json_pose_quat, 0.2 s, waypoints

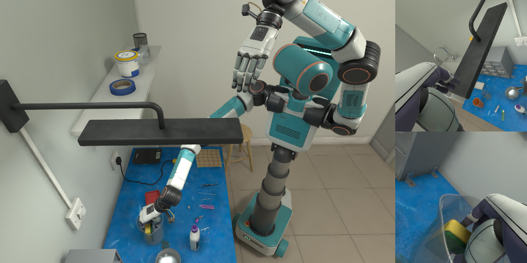R 701 -344 93, 4 -3 -100, 74 -67 5, 23, tips 14 19 122, 15 76 123, 7 37 86, -9 32 79, -19 32 71. L 444 -82 811, 0 0 -100, -100 0 0, 93, tips 15 10 122, 21 -103 119, 4 -105 123, -13 -106 119, -28 -102 98. Camera 1004 165 1108, -62 -46 -63, -59 81 -1
{"right": {"position": [0.701, -0.344, 0.093], "rotation": [0.023, 0.914, 0.406, 0.010], "gripper": 0.023, "thumb": [0.014, 0.019, 0.122], "index": [0.015, 0.076, 0.123], "middle": [0.007, 0.037, 0.086], "ring": [-0.009, 0.032, 0.079], "little": [-0.019, 0.032, 0.071]}, "left": {"position": [0.444, -0.082, 0.811], "rotation": [0.000, 0.707, -0.707, 0.000], "gripper": 0.093, "thumb": [0.015, 0.010, 0.122], "index": [0.021, -0.103, 0.119], "middle": [0.004, -0.105, 0.123], "ring": [-0.013, -0.106, 0.119], "little": [-0.028, -0.102, 0.098]}}

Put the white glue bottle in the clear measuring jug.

{"right": {"position": [0.702, -0.344, 0.101], "thumb": [0.015, 0.018, 0.122], "ring": [-0.009, 0.032, 0.078], "little": [-0.018, 0.032, 0.070]}}
